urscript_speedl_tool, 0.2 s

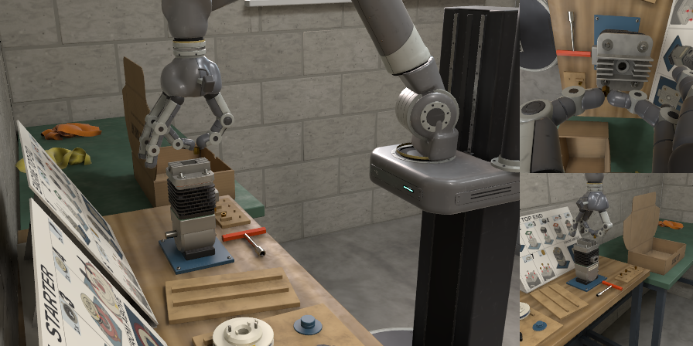R -132 304 1039, 0 100 0, -92 0 -39, 3, tips 0 -15 158, 30 94 176, 0 11 160, -30 95 176. Base. Camera 1364, -1 33 95, 100 2 0

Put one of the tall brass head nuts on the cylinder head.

speedl(in_tool([0.001, 0.000, 0.036, 0.00, 0.00, 0.00]), a=5)
rq_move(255)
set_thumb([0.000, 0.000, 0.000])
set_index([0.000, 0.000, 0.000])
set_middle([0.000, 0.000, 0.000])
set_ring([0.000, 0.000, 0.000])
set_base([0.000, 0.000, 0.00])
